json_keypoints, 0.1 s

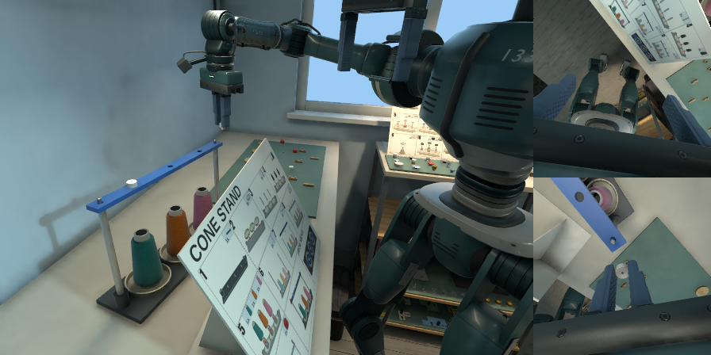R 479 -355 1101, 0 -2 -100, 32 -95 2, 16. L 352 -9 1257, 0 0 -100, 0 -100 0, 110. Base. Camera 689 363 1295, -38 -82 -42, -91 41 3
{"right": {"points": [479.1, -353.2, 1220.7, 472.7, -338.3, 1100.4, 484.3, -372.4, 1101.0]}, "left": {"points": [352.0, -8.9, 1377.1, 352.1, -73.9, 1257.1, 352.1, 56.1, 1257.1]}, "base": [0.0, 0.0, 0.000]}

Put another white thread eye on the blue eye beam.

{"right": {"points": [520.1, -317.4, 1229.8, 515.4, -305.9, 1109.6, 524.8, -333.2, 1110.1]}, "left": {"points": [352.1, -8.7, 1377.2, 352.1, -73.8, 1257.2, 352.0, 56.2, 1257.1]}, "base": [-0.1, 0.0, 0.000]}
